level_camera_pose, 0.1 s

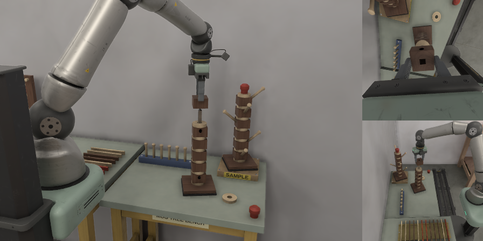R 71 288 1136, 0 100 1, 6 0 -100, 54. Base. Camera 1391, 0 32 95, 100 -1 0
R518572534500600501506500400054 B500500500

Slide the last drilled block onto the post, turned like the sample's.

R518575534500600500506500400044
